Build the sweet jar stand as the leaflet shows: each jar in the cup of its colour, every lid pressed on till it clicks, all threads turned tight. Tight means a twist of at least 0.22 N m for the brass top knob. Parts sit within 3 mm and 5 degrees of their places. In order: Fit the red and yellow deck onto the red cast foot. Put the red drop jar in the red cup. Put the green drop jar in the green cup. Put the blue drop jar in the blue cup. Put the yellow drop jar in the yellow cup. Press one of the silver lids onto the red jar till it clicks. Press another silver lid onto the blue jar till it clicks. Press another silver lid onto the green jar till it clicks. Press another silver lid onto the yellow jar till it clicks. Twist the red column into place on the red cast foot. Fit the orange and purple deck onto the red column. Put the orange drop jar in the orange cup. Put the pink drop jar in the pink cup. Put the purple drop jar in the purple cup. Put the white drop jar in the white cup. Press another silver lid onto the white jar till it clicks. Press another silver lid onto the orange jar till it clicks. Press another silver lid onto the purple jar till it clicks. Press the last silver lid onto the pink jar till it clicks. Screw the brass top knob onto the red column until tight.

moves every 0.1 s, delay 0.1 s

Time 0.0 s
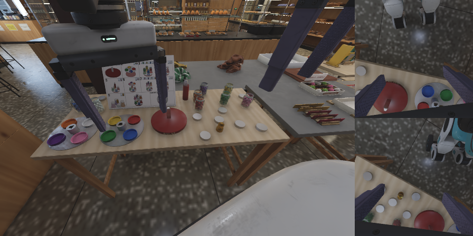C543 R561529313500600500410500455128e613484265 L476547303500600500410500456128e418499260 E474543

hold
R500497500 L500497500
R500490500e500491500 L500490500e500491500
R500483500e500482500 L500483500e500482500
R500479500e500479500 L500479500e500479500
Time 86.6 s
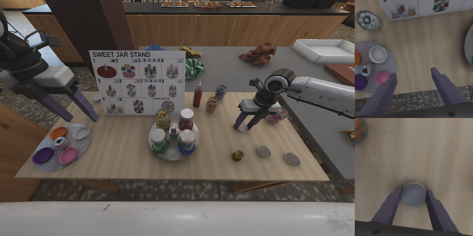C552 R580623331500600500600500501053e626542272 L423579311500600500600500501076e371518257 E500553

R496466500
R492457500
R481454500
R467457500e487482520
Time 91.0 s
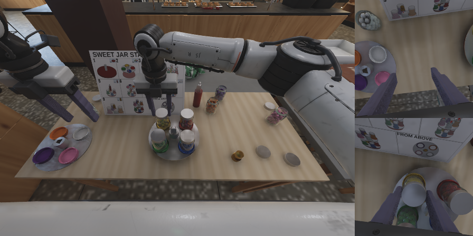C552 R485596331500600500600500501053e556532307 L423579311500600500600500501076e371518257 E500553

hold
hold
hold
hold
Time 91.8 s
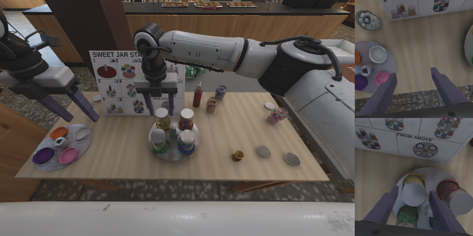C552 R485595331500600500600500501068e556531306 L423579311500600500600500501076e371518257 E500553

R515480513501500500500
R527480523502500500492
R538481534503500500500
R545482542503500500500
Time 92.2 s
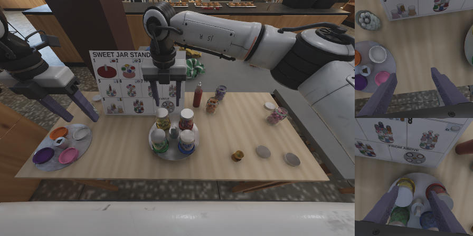C552 R493586339499600503600500501068e561527307 L423579311500600500600500501076e371518257 E500553

R549482545504500500500
R549482544504500499500
R547482543504500499500
R542487538504500500500
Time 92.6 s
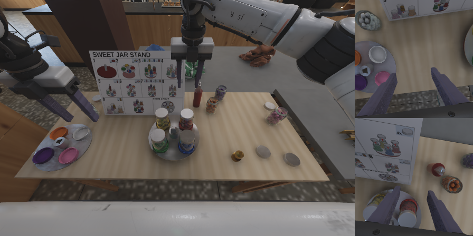C552 R517577360500600508600500501060e572522305 L423579311500600500600500501076e371518257 E500553

R533495530504501500500
R522504521
R511513511501500499500
R505515505
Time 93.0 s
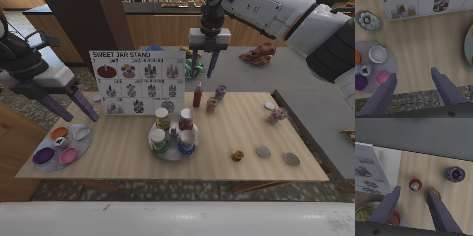C552 R527577370499599511600501500060e575522305 L423579311500600500600500501076e371518257 E500553

R502509502
R500503500
hold
hold
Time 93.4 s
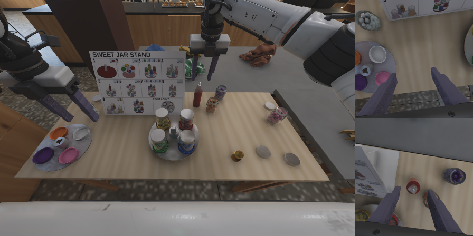C552 R528580370500599512600500501060e575524305 L423579311500600500600500501076e371518257 E500553

R500509500
R500519500
R500528500
R500532501
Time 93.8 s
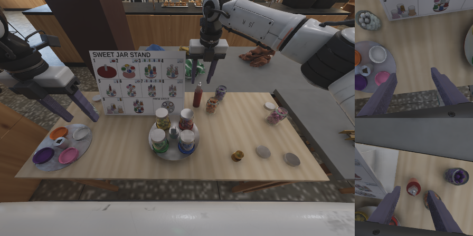C552 R528588370500599511600500501060e576528305 L423579311500600500600500501076e371518257 E500553

R500533501
R500532500
R500528500
R500521500501500500500
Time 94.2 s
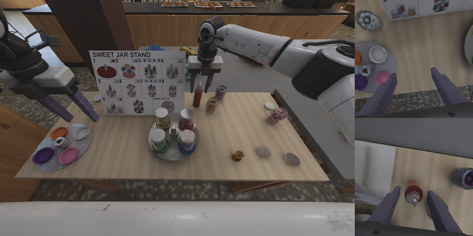C552 R528600371500599511600500501060e576533305 L423579311500600500600500501076e371518257 E500553

R499511500
hold
R500500500
R500500500500500500460
R501500500500500500460
R500500500500500500460
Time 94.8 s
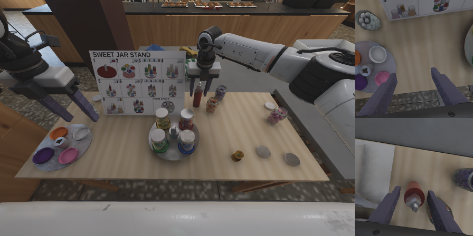C552 R528605371500599512600500501060e577536305 L423579311500600500600500501076e371518257 E500553

R500500500
R500500500500500500460
R500500500500500500490
R500500500500500500490
R500500500500500500490
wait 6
R500491500
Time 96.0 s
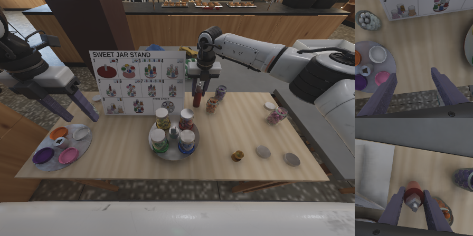C552 R528605371500599512600500501039e577536305 L423579311500600500600500501076e371518257 E500553

R500480500
R498465498500499500500
R496454493500498500500
R490448483500495500500
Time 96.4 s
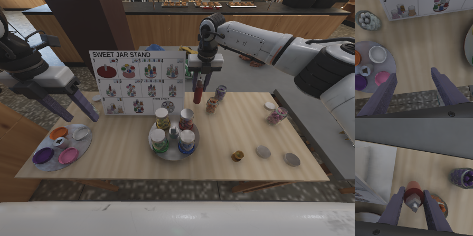C552 R527594370500599512600500502039e577532305 L423579311500600500600500501076e371518257 E500553

R484449473500492500500
R477457461500489500500
R472467453499486500500
R470474449499485500500
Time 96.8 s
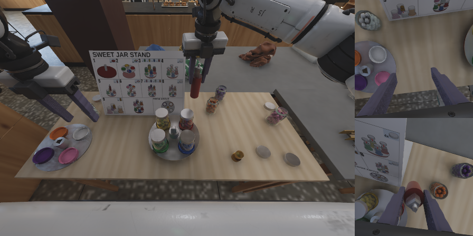C552 R519574356498599513599500515039e579522304 L423579311500600500600500501076e371518257 E500553

R469477447499484501500
R469479446499484500500
R470483448499485500500
R474495455499487500500
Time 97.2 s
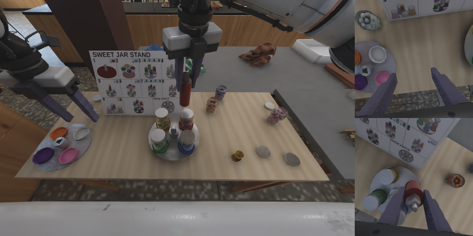C552 R506565333496599512592499538039e579517303 L423579311500600500600500501076e371518257 E500553

R479508463499489500500
R484522474499492501500
R489531483500495501500
R495529491
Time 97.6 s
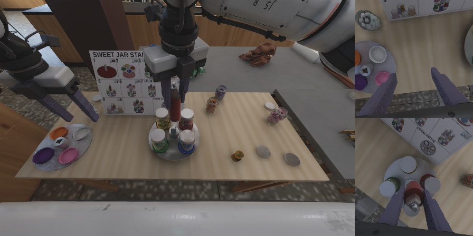C552 R498570319494599511586500551039e576518304 L423579311500600500600500501076e371518257 E500553

R499520497
R500510499
hold
hold
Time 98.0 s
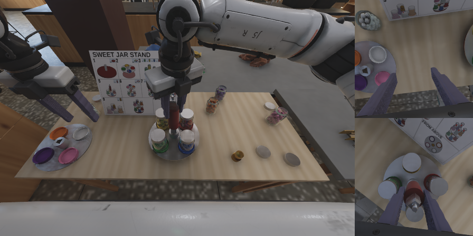C552 R497578318494599511585500552039e576523305 L423579311500600500600500501076e371518257 E500553

hold
R499500500
R499502500
R500504500
R500504500
R500504500
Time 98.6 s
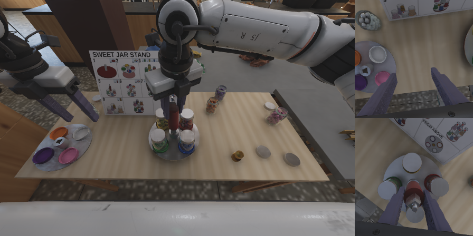C552 R497579318494599510585500552039e576523305 L423579311500600500600500501076e371518257 E500553

R500505500
R500505500
R500504500
R500504501
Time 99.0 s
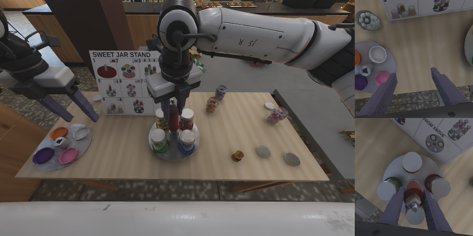C552 R497582318493599510586500552039e576525305 L423579311500600500600500501076e371518257 E500553

R500502501500499500500
hold
hold
R500505500
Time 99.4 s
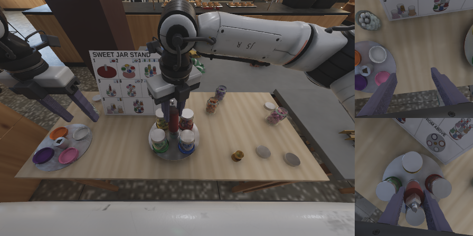C552 R497583318494599509585501552039e576525305 L423579311500600500600500501076e371518257 E500553

R500511500
R500513500
R500510501
R500506501
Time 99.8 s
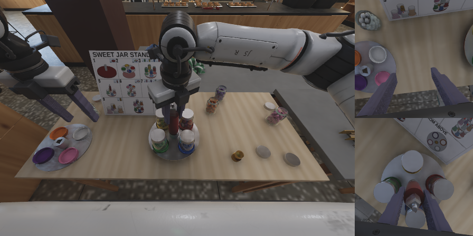C552 R497587317493599510585500553039e576527305 L423579311500600500600500501076e371518257 E500553

hold
hold
R500499500500500500500
hold
hold
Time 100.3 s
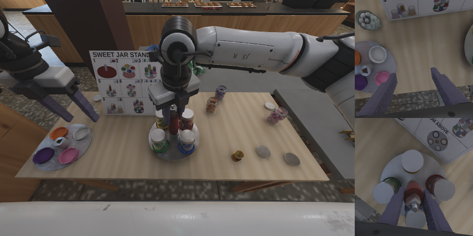C552 R497588318494599510585500553039e576528305 L423579311500600500600500501076e371518257 E500553

hold
R500500501500500500515
hold
hold
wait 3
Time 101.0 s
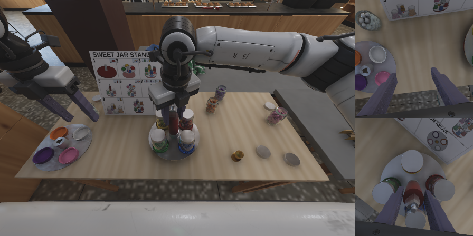C552 R497588318494599510585500552054e576528305 L423579311500600500600500501076e371518257 E500553

R500500499 L499500500
R500494499 L493503500
R500486500 L485508499
R501472500 L472515498
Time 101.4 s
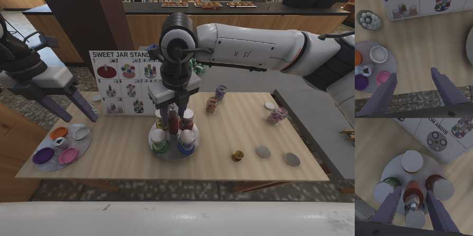C552 R497586318493599510585500552054e576528305 L420580311500600500600500501076e370518257 E500553

R503459500500501500522 L460520497500500500486
R512452499500503499500 L450524496
R524451498499505499500 L444527496
R538460498498508499500e529470485 L442529496500501501500
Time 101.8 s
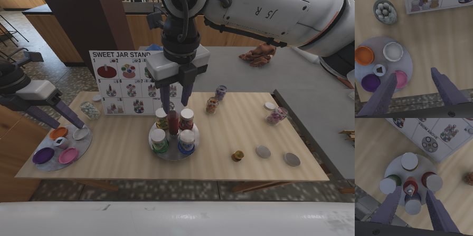C552 R501568317494599510587500550054e577519304 L402590310501600500600499501076e366526246 E500553

R549472497498510499500e539476481 L443529496500501501500
R558485496498512498500e546483476 L452529497
R563496496497513498500e550492472 L464530498
R565501496496513499500 L478527500
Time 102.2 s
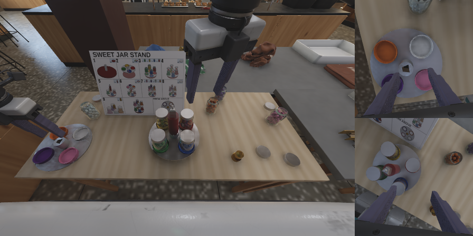C552 R527557316497600508594500533076e599509292 L378604308501600500600499500062e364534235 E500553

R566503496496513499500 L490521500
R565504495496514498500 L497512500
R564506495496514498500 L500504500
R558515496497512499500
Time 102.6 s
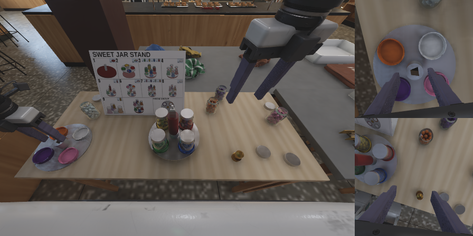C552 R551558314499600503599501515076e614513282 L375610308500600500600500500062e364534234 E500553

R550525497498510499500
R536534497498507499500 L500500500
R522539498498504499500e513514483
R511534500499502499500
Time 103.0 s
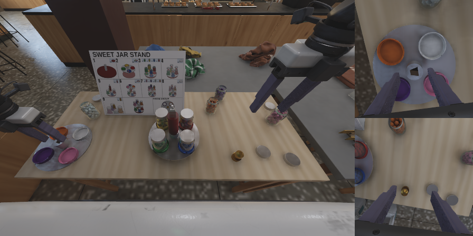C552 R570570313499600500600501502076e627522269 L375610308500600500600500500062e364534234 E500553

R504523500500501499500
R501513500
hold
hold
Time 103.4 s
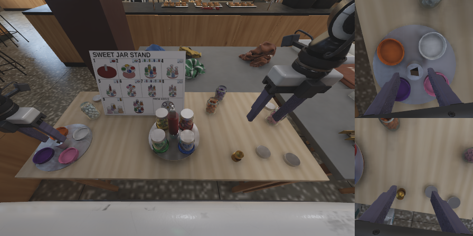C552 R573580313500600499600500501076e630525266 L375611308500600500600500500062e364534234 E500553

hold
L500506501
L500512501
L500518500
L501520501
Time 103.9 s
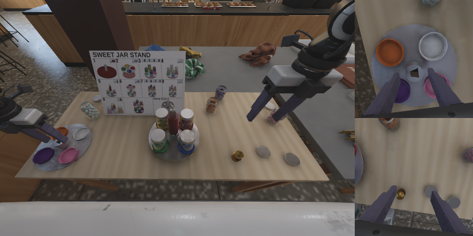C552 R573579313500600500600500501076e630525266 L375613308500600500600500500062e364534235 E500553

L501517501
L501513501
hold
L500502500
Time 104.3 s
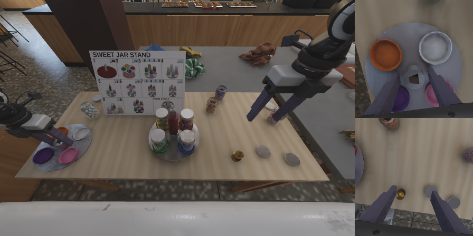C552 R573579313500600500600500501076e630525266 L376621309500600500600500500062e364534237 E500553

hold
L500500500500501500460
L500500500500501500460
L500500500500500500460
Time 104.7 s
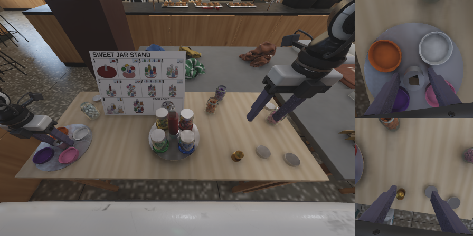C552 R573579313500600500600500501076e630525266 L376621309500600500600500499062e364534237 E500553

hold
L500500500500500500460
L500500500500500500490
L500500500500500500490
L500500500500500500490
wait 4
L500490500
L500478500
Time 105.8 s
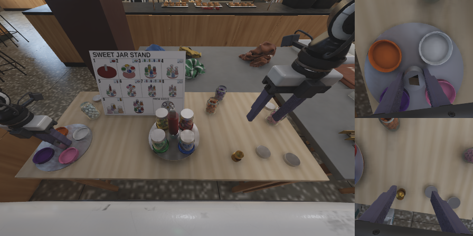C552 R573579313500600500600500501076e630525266 L376621308500600500600500499041e364534237 E500553

L502462501
L507448501500502500500
L517441502500506500500
L528441502500511500500
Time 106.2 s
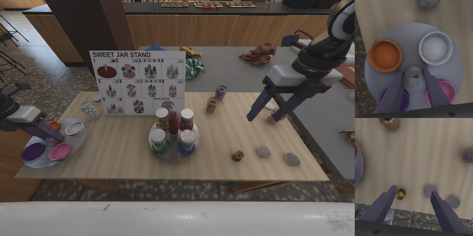C552 R573579313500600500600500501076e630525266 L377606309500600500600500498041e364534235 E500553

L541448503500515500500
L552457504500519500500e505481523
L559467504500522500500e507477529
L563473505500524500500e510475533
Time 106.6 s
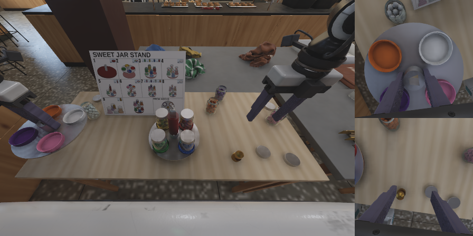C552 R573579313500600500600500501076e630525266 L393585310500600500597500477041e365529241 E500553

L565478504499524500500e514474537
L566479505500524499500e519472539
L566479505500525499500e523473540
L566479504500525499500e529474542
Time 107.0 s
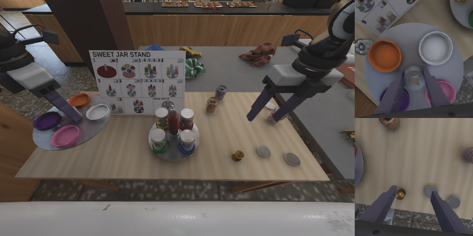C552 R573579313500600500600500501076e630525266 L421574312499600500583500444041e371517257 E500553

L567479504500524499500e535473541
L567479505500524499500e540474539
L566479505500524499500e544477537
L566479505500524499500e547480534
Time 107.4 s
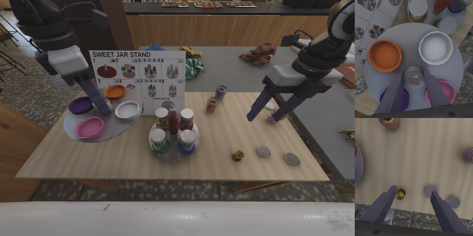C552 R573579313500600500600500501076e630525266 L449566314499600500556500417041e386505275 E500553

L566479505501524499500e551483531
L566480504501524499500e554485526
L561483504500522499500e552489521
L554489504500520499500e547494517
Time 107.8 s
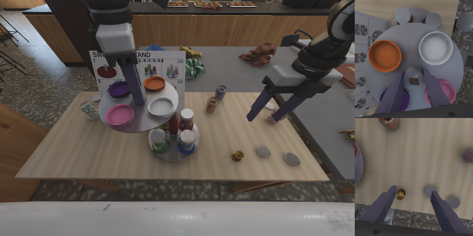C552 R573579313500600500600500501076e629525266 L478557316499600500523500403041e408497289 E500553

L541503503501515499500e534501513
L527516502501510499500e522507510
L514520501500505499500e510509507
L506518501500502499500e503508505
